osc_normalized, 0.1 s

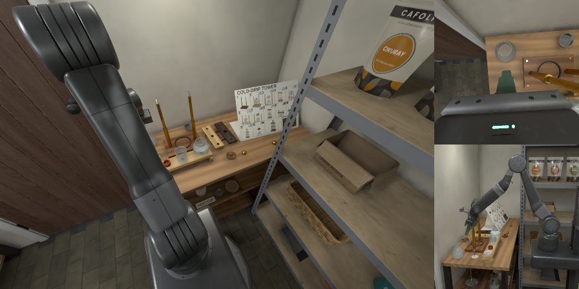R 619 28 907, 38 0 -93, 1 -100 0, 0. Base. Camera -97 -34 1458, 62 -29 -73, -43 -90 0

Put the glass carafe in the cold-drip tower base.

[0.063, 0.003, -0.043, 0.000, 0.000, 0.000, 1.00, 0.000, 0.000, 0.000]
